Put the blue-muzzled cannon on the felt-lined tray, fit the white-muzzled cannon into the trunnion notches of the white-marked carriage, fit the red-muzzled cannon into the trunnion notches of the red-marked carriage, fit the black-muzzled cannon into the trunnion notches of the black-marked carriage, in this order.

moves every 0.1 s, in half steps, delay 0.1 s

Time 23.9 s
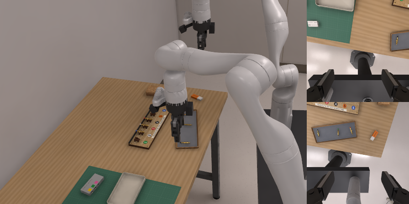C535 R530691604500600500520500598086e604623626 L496712497500600500520500598085e542620434

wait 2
R500496500501500502500
R499490498502502503500
R498482497503502505500
R495476496504502507500
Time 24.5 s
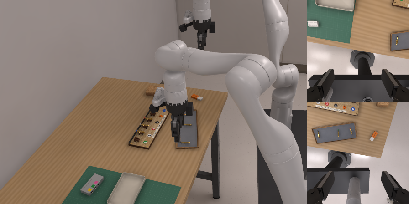C535 R529689603498600501521500598086e605622626 L496712497500600500520500598085e542620434

R494470494505502508500e517486475
R495466492505504508500e522484467
R494460487507504510500e521482463
R491456487509504513500e523482459
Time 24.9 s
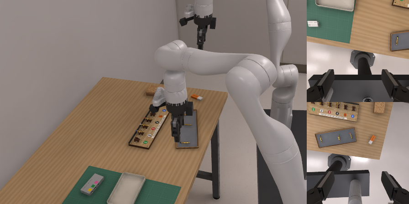C535 R528682602491599505523497597086e608620620 L496712497500600500520500598085e542620434

R491452482509504513500e523482452
R490452478510504512500e519482445
R487452473513502513500e516482437
R484454465513502513500e513482432
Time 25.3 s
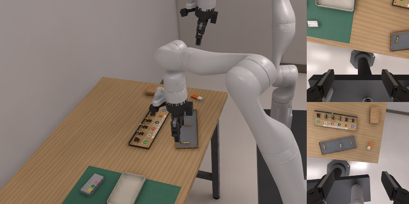C535 R526671597481597513527492596086e613616610 L496712497500600500520500598085e542620434

R482456461513502513500e507484426
R479460456515502512500e501486421
R473466451515502509500e492488417
R468474447517500508500e482492417
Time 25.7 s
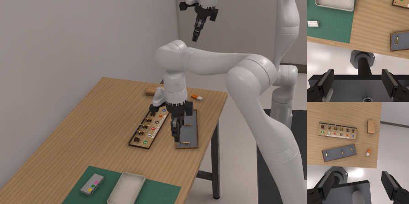C535 R522661588472593524529485594086e615612594 L496712497500600500520500598085e542620434

R461484444516500506500
R455496441515500505500
R450508442514498500500e456504421
R444522443513498499500e444510429
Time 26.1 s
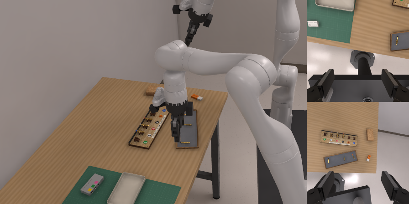C535 R512659574469588535529473592086e607612571 L496712497500600500520500598085e542620434

R437536448512498497500e436514434
R434548450508498495500e429520439
R432560458507498493500e422524450
R429572465503498491500e417528461
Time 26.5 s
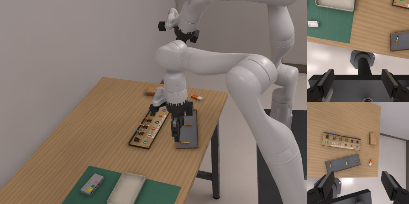C535 R497670563473587542527465590086e591616556 L496712497500600500520500598085e542620434

R431580471501498490500e414532470
R432586480500500488500e410536482
R433592484495500489500e407540493
R432594491492500488500e411542503
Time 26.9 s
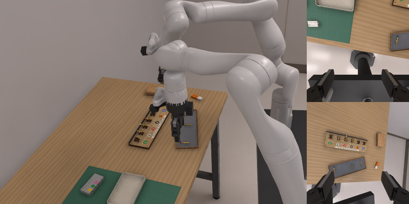C535 R483686557480588542524462590086e575622552 L496712497500600500520500598085e542620434

R435592499489502490500e414544515
R439594501486502490500e417546523
R442590506485502491500e422546531
R446584509484504494500e428546540
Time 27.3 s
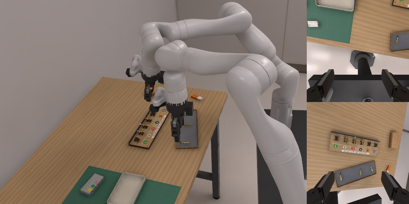C535 R469707557489593535522468592086e554633554 L496712497500600500520500598085e542620434

R449580514482506495500e436544544
R453574516481506496500e442544547
R457568518482508498500e449542550
R464562518482508498500e456540550
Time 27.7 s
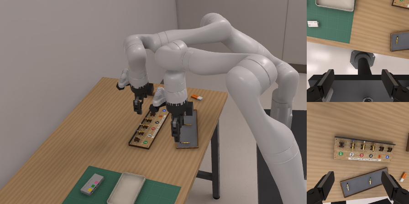C535 R457727561496597522526480594086e536647565 L496712497500600500520500598085e542620434

R468556521482508498500e462538548
R471548521483508499500e468536547
R473542517484508498500e473532543
R479538519487506499500e477530539
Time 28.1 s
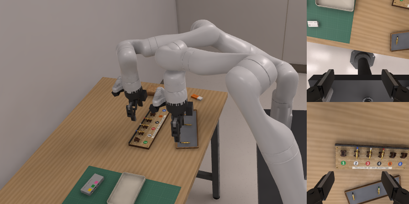C535 R451737565499599511531490594086e529653573 L496712497500600500520500598085e542620434

R481534519488506500500e482526538
R484526515488506500500
R487518513491506501500
R492514510493504500500
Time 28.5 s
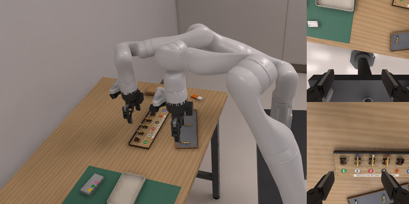C535 R447745569500600502536498593086e524661582 L496712497500600500520500598085e542620434

R494510506
hold
hold
hold
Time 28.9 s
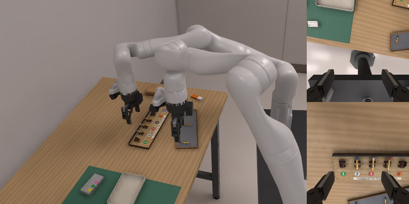C535 R446746570500600500537500593086e524662583 L496712497500600500520500598085e542620434

hold
hold
R500510500500502500460
R500524500500502500460
R502542499500500500460
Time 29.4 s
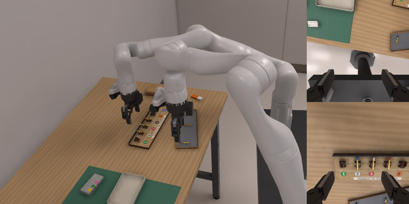C535 R446746569500600500538500593086e524662583 L496712497500600500520500598085e542620434

R500550500
R500544500
R501534502500500500460
R500522500500500500460
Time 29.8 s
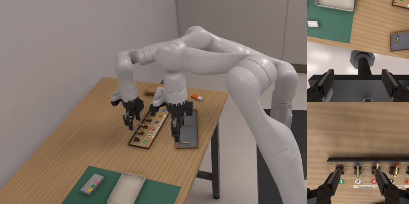C535 R446756569500600500538500593060e523664584 L496712497500600500520500598085e542620434

R500512500
hold
R500500500
hold
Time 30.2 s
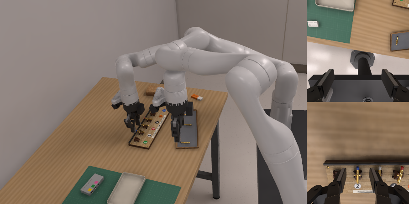C535 R447759569500600500537500593038e522665584 L496712497500600500520500598085e542620434

hold
hold
hold
R500508500
R500518500
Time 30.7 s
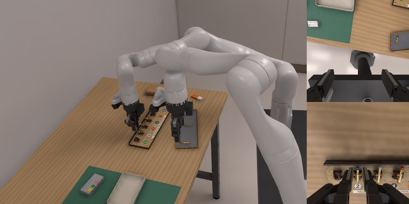C535 R446759569500600500537500593020e522665584 L496712497500600500520500598085e542620434

R500518500
R498510501
hold
R500502500
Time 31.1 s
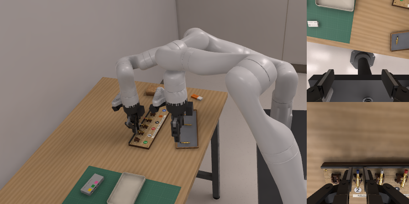C535 R446762569500600500538500593020e522666584 L496712497500600500520500598085e542620434

R502502499500500500480
hold
hold
hold
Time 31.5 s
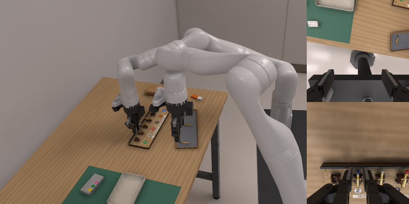C535 R446763569500600500538500593020e522666584 L496712497500600500520500598085e542620434

hold
hold
hold
hold
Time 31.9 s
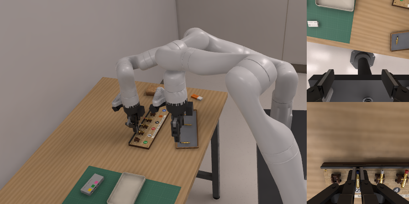C535 R446763569500600500538500593005e522665584 L496712497500600500520500598085e542620434

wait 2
R500492500
R503482501
R513478499
R529480500
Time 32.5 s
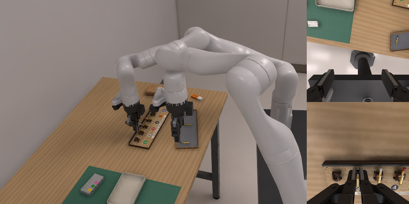C535 R447760569500600500537500593005e522665584 L496712497500600500520500598085e542620434

R552488500
R571492499499500498500
R586496497
R594498499
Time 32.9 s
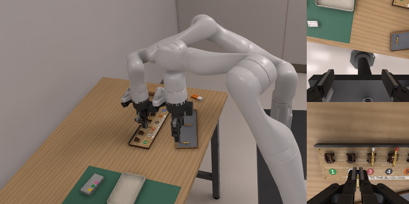C535 R463758569501600500537500593005e533649587 L496712497500600500520500598085e542620434

R597496499
R596498497499500498500
R597500499
R597500499498500497500
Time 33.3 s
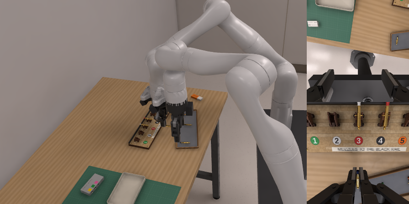C535 R484758569501600500538500593005e547636589 L496712497500600500520500598085e542620434

R589504497
R577514498
R554522499
R529524500
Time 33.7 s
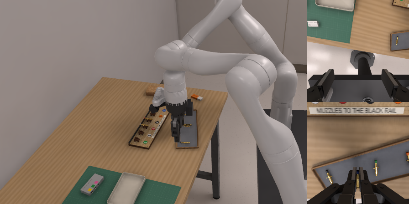C535 R500760568502600499537500593005e554630590 L496712497500600500520500598085e542620434

R510520501
R503516501
hold
hold
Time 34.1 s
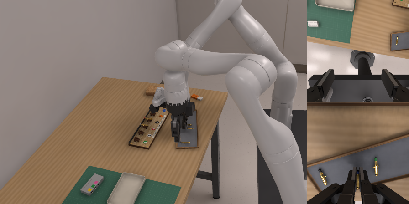C535 R502764568502600499537500593005e554631590 L496712497500600500520500598085e542620434

hold
hold
R500508500
R500518500
R500518500
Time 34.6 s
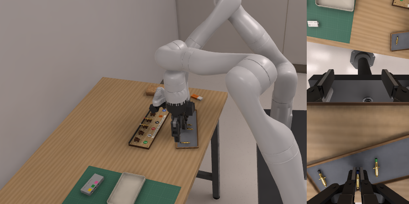C535 R502766568502600499537500593005e553631590 L496712497500600500520500598085e542620434

R498510501500500500514
hold
R500502500
hold
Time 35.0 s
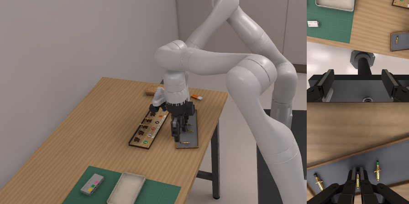C535 R502767568502600499538500593007e552632590 L496712497500600500520500598085e542620434

hold
hold
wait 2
R500492500
R500482500
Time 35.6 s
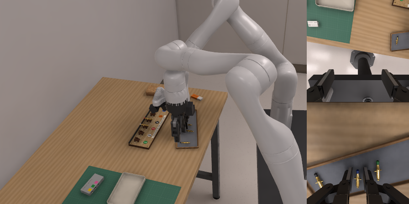C535 R502767568502600499537500593020e552632590 L496712497500600500520500598085e542620434

R494470502
R488464503
R463464509
R438472514
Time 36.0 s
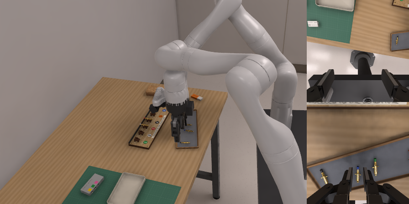C535 R501761569502600499537500593020e555630591 L496712497500600500520500598085e542620434

R420488521500502500500
R410500520
R407506522
R407508522
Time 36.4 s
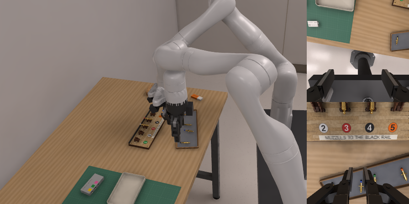C535 R484757573501600499538501592020e547636593 L496712497500600500520500598085e542620434

R407508522501500502500
R409508521
R417506518502500503500
R428506518
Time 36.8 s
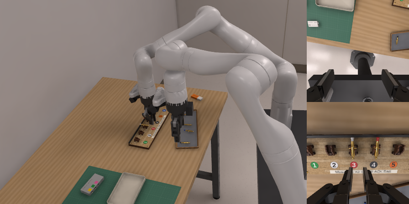C535 R461759578501600499538500592020e531653594 L496712497500600500520500598085e542620434

R448504512
R467504507
R482502502
hold
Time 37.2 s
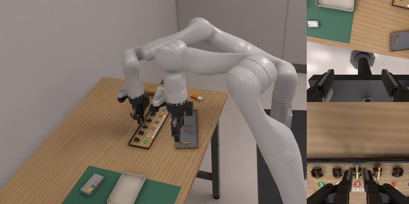C535 R452759580500600500538500592020e526659593 L496712497500600500520500598085e542620434

hold
hold
R501508502
R501516502
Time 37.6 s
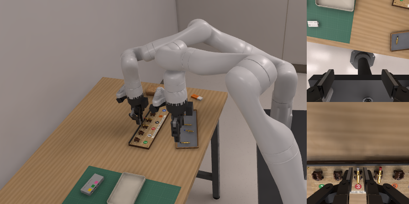C535 R451760580500600500538500592020e526660593 L496712497500600500520500598085e542620434

R500518500
R500512500
hold
hold
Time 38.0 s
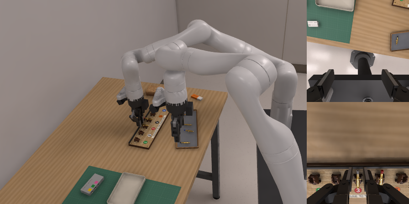C535 R451763581500600500538500592020e525661593 L496712497500600500520500598085e542620434

hold
R500500500500500500480
hold
hold
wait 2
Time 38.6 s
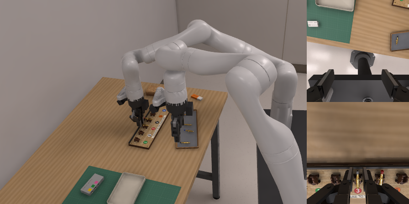C535 R451763581500600500538500592012e525661593 L496712497500600500520500598085e542620434

hold
hold
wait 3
R500492500
R501482497
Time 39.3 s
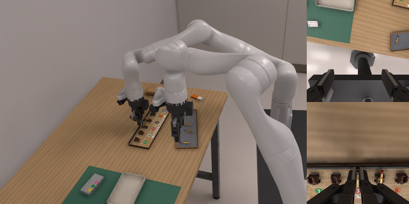C535 R451763581500600500538500592005e525661593 L496712497500600500520500598085e542620434

R496478486
R489484476500498500500
R484492460
R482496454
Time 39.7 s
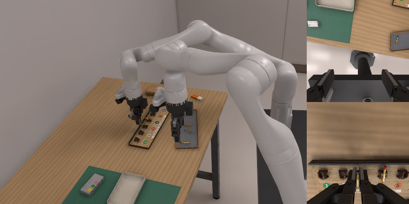C535 R449759576500600500538500593005e524662590 L496712497500600500520500598085e542620434

R486504459
R490512478
R495516492
R497512495
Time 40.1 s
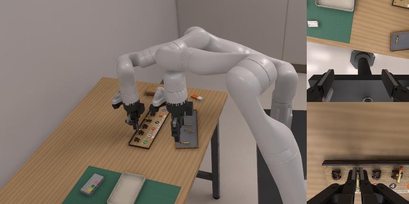C535 R447760570500600500538500593005e522665586 L496712497500600500520500598085e542620434

hold
hold
hold
hold
hold
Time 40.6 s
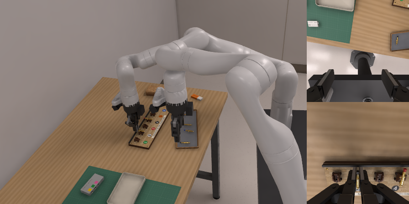C535 R446761569500600500538500593005e522666585 L496712497500600500520500598085e542620434

R500504500
R500510500
R499510503
R499506503
hold
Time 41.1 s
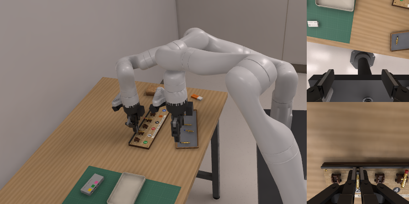C535 R446763570500600500538500593005e521666586 L496712497500600500520500598085e542620434

hold
hold
R500502500502500499514
hold
hold
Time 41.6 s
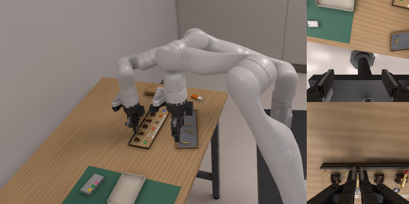C535 R446763570501600500538499593005e521666585 L496712497500600500520500598085e542620434

hold
hold
hold
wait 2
R500490500
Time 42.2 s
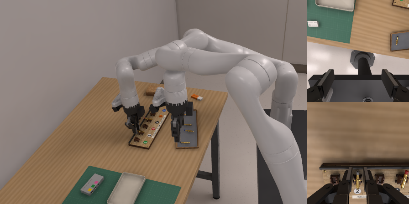C535 R446763570501600500538499593020e521667585 L496712497500600500520500598085e542620434

R501482502
R504480514
R512486530
R522492552e521470532
